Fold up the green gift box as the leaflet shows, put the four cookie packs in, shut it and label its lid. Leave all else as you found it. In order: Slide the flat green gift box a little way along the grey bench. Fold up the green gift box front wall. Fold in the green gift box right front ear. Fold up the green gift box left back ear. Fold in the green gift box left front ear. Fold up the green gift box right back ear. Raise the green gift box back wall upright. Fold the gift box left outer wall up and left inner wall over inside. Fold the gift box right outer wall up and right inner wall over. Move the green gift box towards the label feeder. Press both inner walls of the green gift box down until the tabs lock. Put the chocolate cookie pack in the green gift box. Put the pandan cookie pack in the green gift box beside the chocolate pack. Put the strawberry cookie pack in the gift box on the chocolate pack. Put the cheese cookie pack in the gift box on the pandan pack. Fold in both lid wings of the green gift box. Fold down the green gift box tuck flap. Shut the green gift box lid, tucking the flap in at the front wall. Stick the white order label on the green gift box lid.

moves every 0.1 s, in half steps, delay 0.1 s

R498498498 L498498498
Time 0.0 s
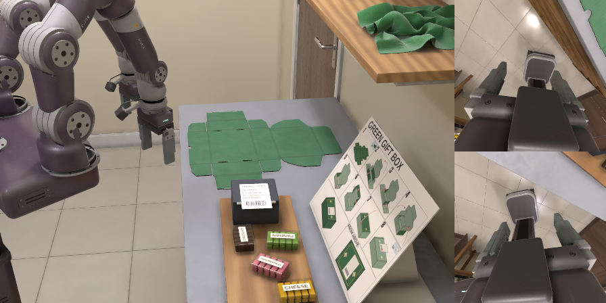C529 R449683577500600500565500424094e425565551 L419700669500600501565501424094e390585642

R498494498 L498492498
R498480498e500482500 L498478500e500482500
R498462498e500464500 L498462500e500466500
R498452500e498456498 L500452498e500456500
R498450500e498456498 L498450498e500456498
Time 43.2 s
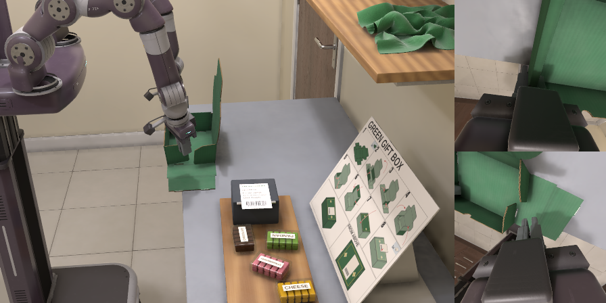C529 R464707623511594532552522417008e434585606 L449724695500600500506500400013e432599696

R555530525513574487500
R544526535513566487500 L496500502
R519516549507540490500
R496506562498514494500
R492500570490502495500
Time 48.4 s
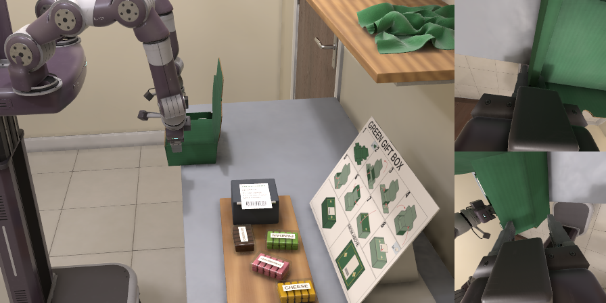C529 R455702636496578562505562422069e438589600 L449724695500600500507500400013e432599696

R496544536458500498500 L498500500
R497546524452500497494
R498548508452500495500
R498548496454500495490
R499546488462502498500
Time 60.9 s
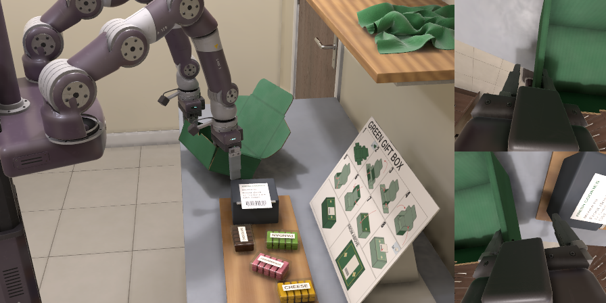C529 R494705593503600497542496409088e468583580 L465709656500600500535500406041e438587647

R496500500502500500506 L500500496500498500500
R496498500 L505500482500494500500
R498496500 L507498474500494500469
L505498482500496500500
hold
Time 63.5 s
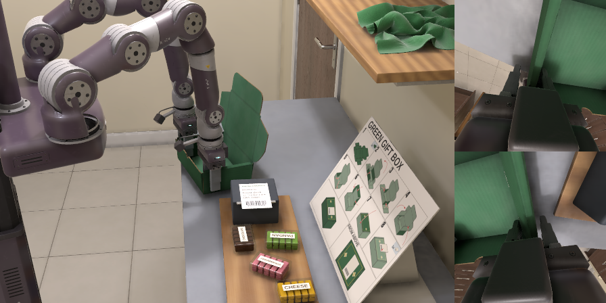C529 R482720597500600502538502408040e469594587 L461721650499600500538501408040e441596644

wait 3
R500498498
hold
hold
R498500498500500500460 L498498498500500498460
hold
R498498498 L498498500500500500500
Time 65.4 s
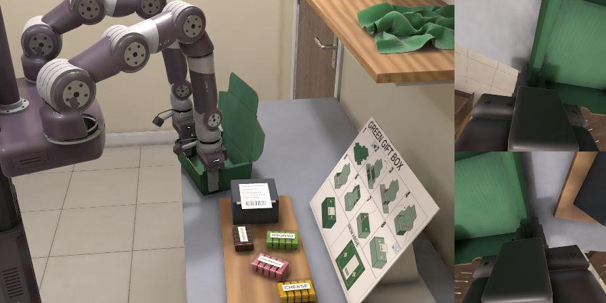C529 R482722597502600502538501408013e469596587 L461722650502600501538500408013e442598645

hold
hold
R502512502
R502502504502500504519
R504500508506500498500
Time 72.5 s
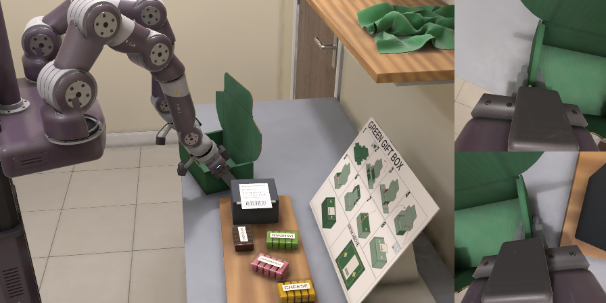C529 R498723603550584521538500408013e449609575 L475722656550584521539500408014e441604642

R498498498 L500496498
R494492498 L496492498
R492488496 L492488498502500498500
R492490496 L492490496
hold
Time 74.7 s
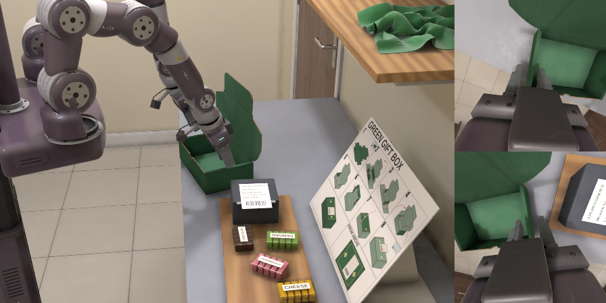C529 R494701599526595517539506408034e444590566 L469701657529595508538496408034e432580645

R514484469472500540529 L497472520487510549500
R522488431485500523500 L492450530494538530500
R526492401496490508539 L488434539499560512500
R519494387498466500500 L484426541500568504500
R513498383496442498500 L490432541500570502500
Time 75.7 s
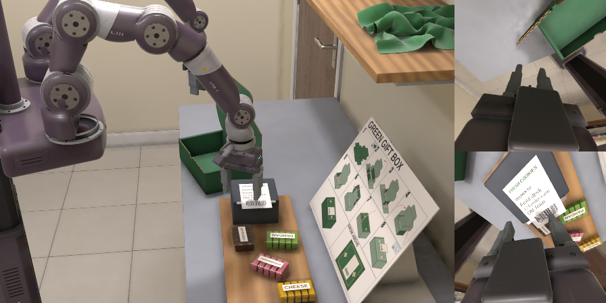C529 R503700548501600502596500474073e458588545 L472678677500600499440499420034e427571655

R502502400496422500500 L520470531502568498500
R499504444496456500500 L520474529500566500500
L516480527500556500500
R498496500498498500500 L507488518500532498500
L500494508
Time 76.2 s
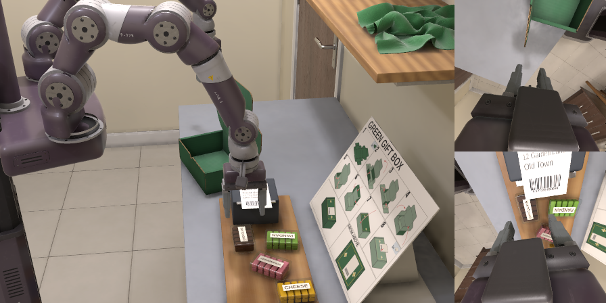C529 R504701535500600500600500509073e466584537 L477672684500600500409500459034e427573657

hold
L498498498500500500500
hold
hold
hold
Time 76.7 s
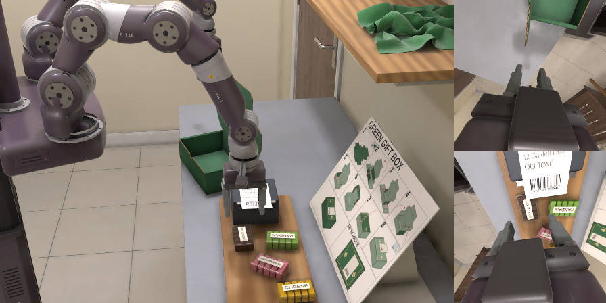C529 R504700535500600500600500510073e466584537 L477671684500600500408500461034e427573657

hold
L496498502
R498498502 L496498502
hold
hold
R494532502
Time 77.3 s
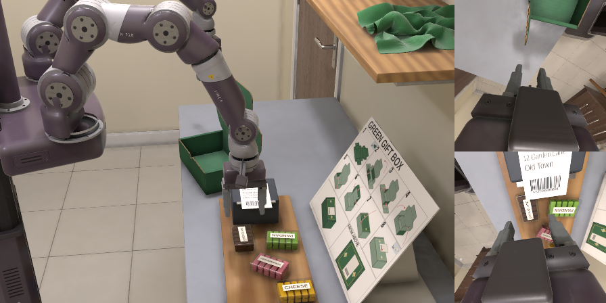C529 R504700535500600500600500510073e466584538 L477671684500600500408500461034e427573658

R492566506
R494574506
R498566502
R498560500
R496554500500500498497
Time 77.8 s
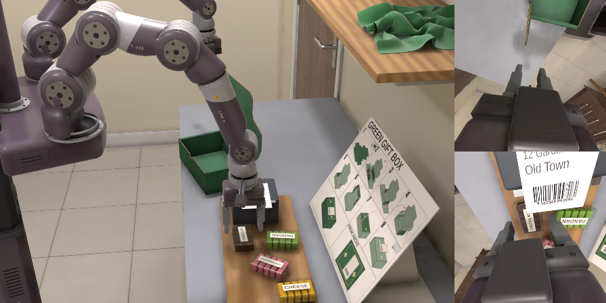C529 R503715536500600500600500509073e470595538 L477671684500600500408500461034e427573658

R496532500
R498508500500500498497
hold
R498496500500500500497
hold
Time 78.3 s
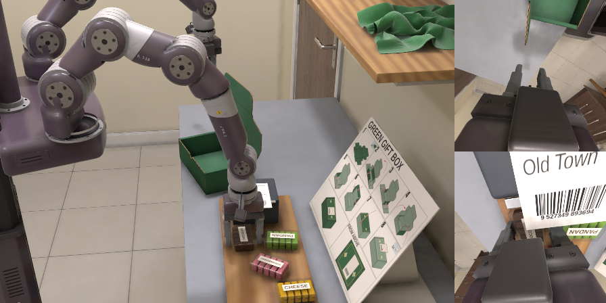C529 R503723536500600500600500510067e472602538 L477671684500600500408500461034e427573658

R498498500500500500497
hold
R498498500500500500497
hold
R498498502500500498497
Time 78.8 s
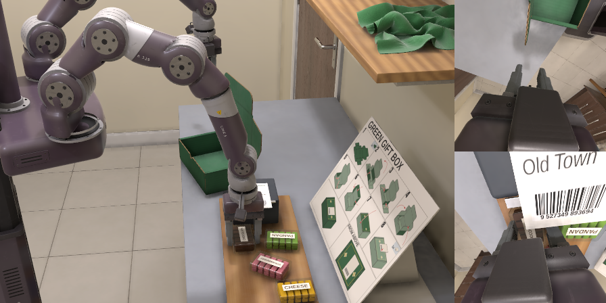C529 R503723536500600500600500510058e472602538 L477671684500600500408500461034e427573658

hold
R496498500500500500497
hold
R498490498
R499450490
R499408482
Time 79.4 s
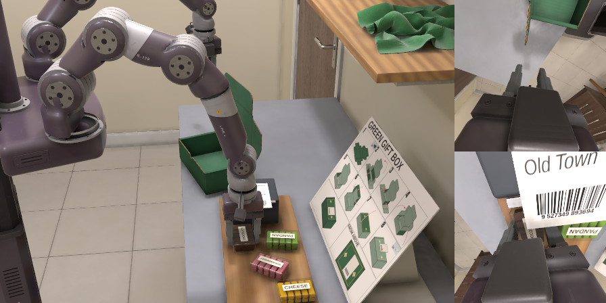C529 R503722536500600500600500510056e472601538 L477671684500600500408500461034e427573658

R497390486
R496394494
R496430500
R500470500
hold
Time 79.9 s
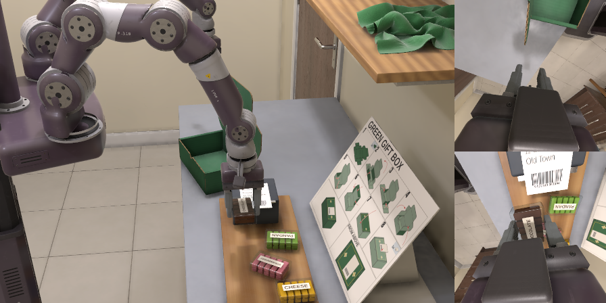C529 R503698533501600500600499509056e464582536 L476671684500600500408500461034e427573658

R500496500
hold
hold
R496498500
hold
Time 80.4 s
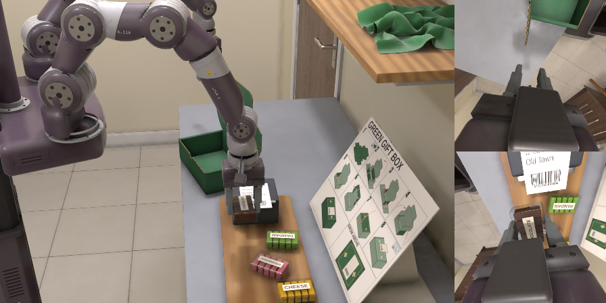C529 R503698533500600500600500510055e464581536 L477671684500600500408500461034e427573658

hold
hold
R498498500
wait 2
R499498556500544500500
R502498612500590500500
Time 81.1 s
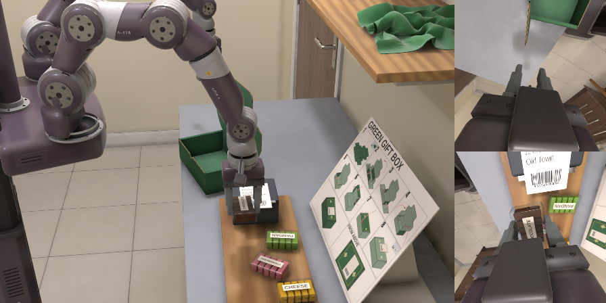C529 R503698534500600500600500505055e465581539 L477671684500600500408500461034e427573658

R502498634500606500500
R502498634502606500500
R502498634502606500500
R498496632502600498500
R481500629502568500500
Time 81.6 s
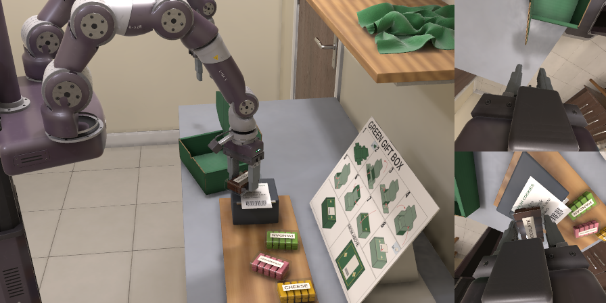C529 R505698566500600499567499426055e465583557 L477672684500600500408500461034e427573658

R463504626502534500500
R453504623
R447504621
R447506621504500500500
R445506623
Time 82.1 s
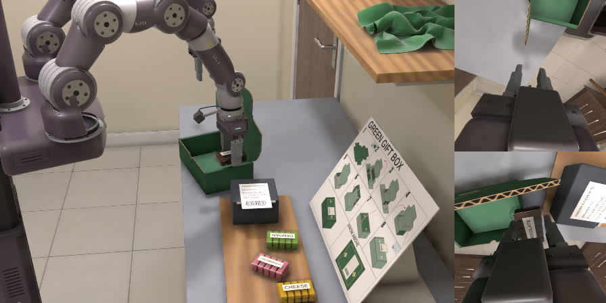C529 R494699604500600499539499408055e457587581 L477671684500600500408500461034e427573658

R445506623
R447510617
R454532604
R463556582
R479578549
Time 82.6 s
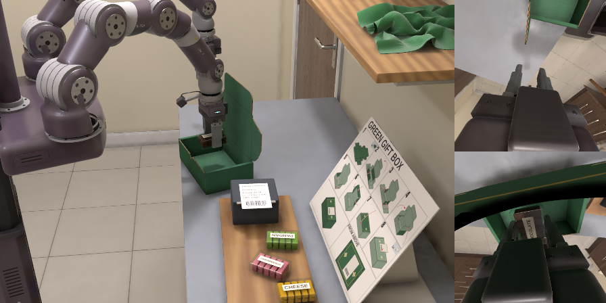C529 R482704632500600499539499408055e451595595 L477671684500600500408500461034e427573658

R493588516
R500578500
R500558496502500498510
R498528496
R498508498
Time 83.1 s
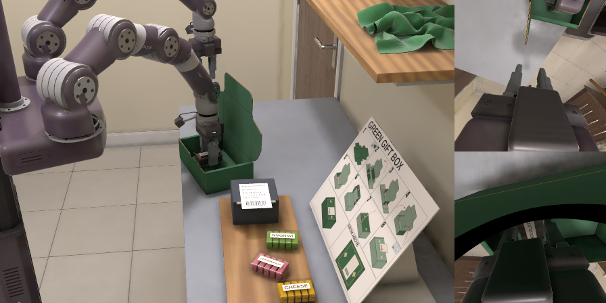C529 R479725638500600499539499408065e451615601 L477672684500600500408500461034e427573658

hold
R500492498
R500454496
R500412492
R501394484
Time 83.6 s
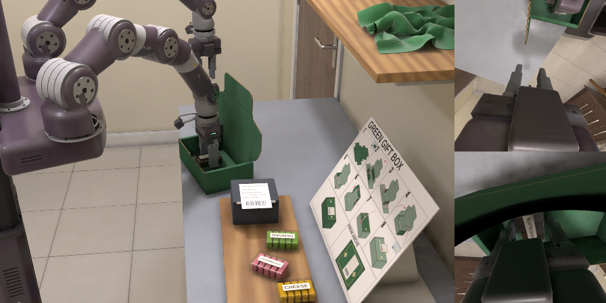C529 R479721639501600500539500408065e450612601 L477672685500600500408500461034e427573658

R508402470500500502503
R524436433e511440457
R540470396e524460439
R547488379
R547490375498500500500
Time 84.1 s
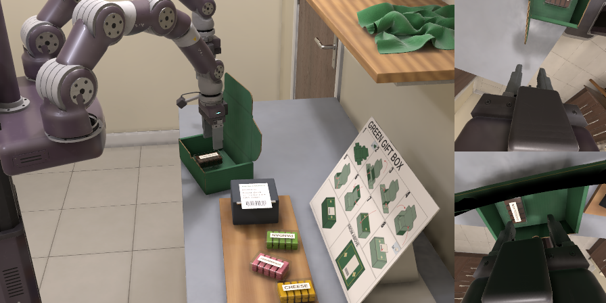C529 R484702625500600501539501408068e452592590 L476672685500600499408500461034e427573658

R545490376
R545490374498500500504
R545490376
R545492378498502500500
R551496377498512500500
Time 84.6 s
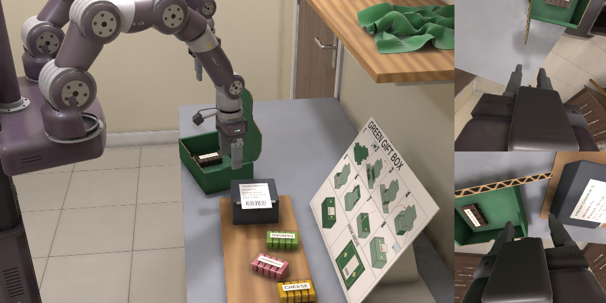C529 R499699589500600501539501408072e462585568 L477671684500600500408500461034e427573658

R555498379498522500500
R557500383498530500500
R557504381498534500500
R559504383498534498500
R559502385498534498500
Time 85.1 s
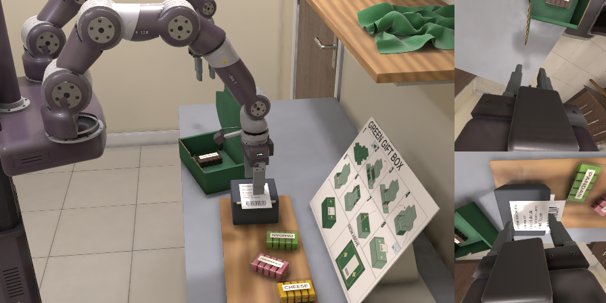C529 R514699558500600501516501401072e471588549 L477671684500600500408500461034e427573658

R557502385498532500500
R550502397498530500500
R532502434498520498500
R512500471498508498500
R502496492
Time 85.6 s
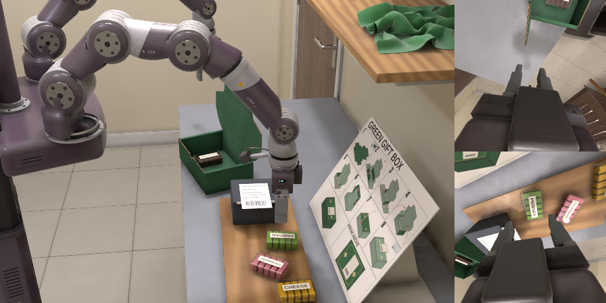C529 R527701535500600501492501400072e476594537 L477671684500600500408500461034e427573658

hold
R498498500
hold
R498504498
R498534498
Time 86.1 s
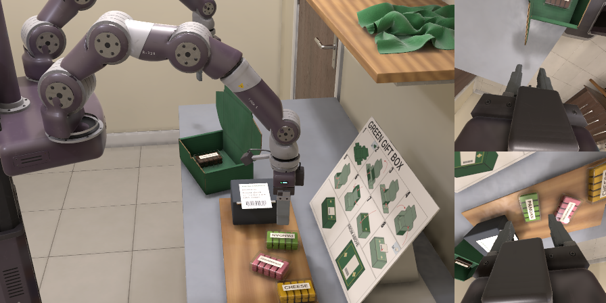C529 R527701533500600501491501400072e476595537 L477671684500600500408500461034e427573658

R500564496
R500570496498500500500
R500562498
R500558500
R498554500500500498497
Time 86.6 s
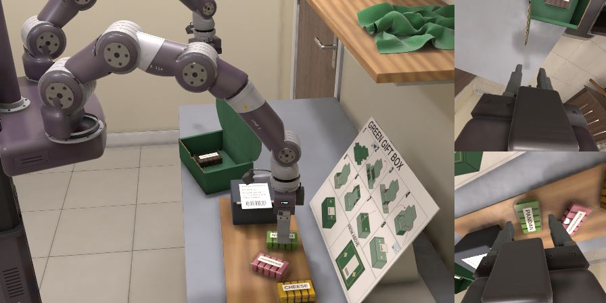C529 R528717533500600500491500400072e480610536 L477671684500600500408500461034e427573658

R496532500
R498508500500500498497
hold
R498496502500500500497
hold
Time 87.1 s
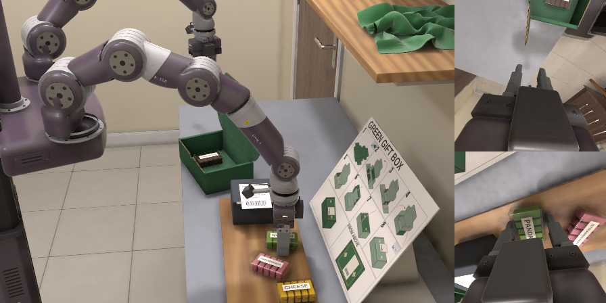C529 R528723533500600500491500400066e480614536 L477671684500600500408500461034e427573658

R498498500500500500497
R498498500
R498496500500500500497
hold
R498498500500500500497
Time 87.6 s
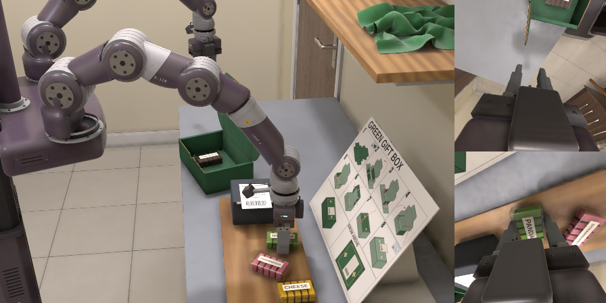C529 R528723533500600500491500400057e480614536 L477671684500600500408500461034e427573658

hold
R498498500500500498497
hold
R498490500500500500497
R496450500
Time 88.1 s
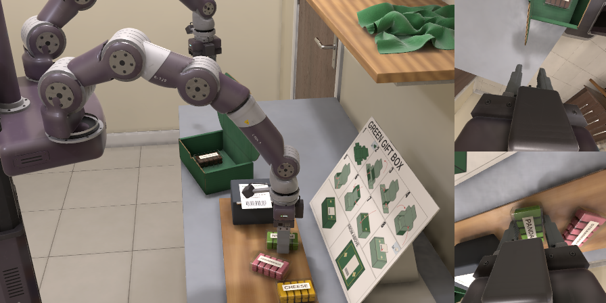C529 R528723533500600500491500400054e480613536 L477671684500600500408500461034e427573658

R496406502500500500497
R496388502
R494396502500500500497
R496432500
R498470500500500502500
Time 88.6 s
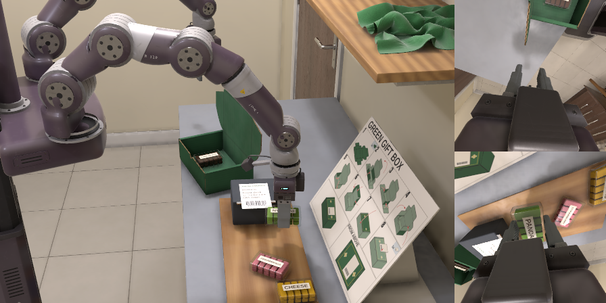C529 R527701533501600500491500400053e476595536 L477671684500600500408500461034e427573658

R500492500500500502497
hold
hold
hold
hold
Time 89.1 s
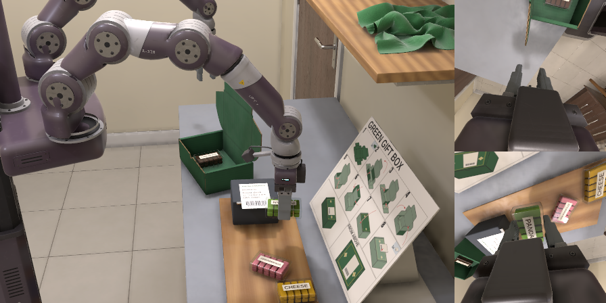C529 R528698533500600500491500400053e476593537 L477671684500600500408500461034e427573658

hold
R498496500
hold
hold
R496496502
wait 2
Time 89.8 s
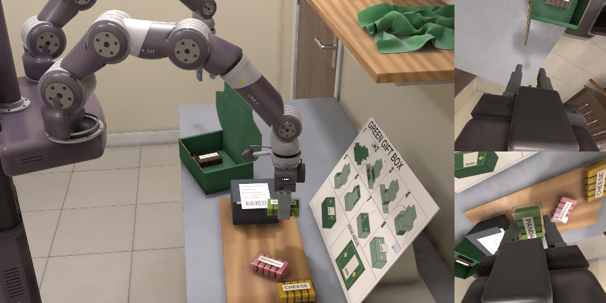C529 R528698533500600500491500400053e476593537 L477671684500600500408500461034e427573658

R475498549500486500500
R450498597500470500500
R439498619500464500500
R437496619500464500500e470482568 Le502500500
R437498617500464500500
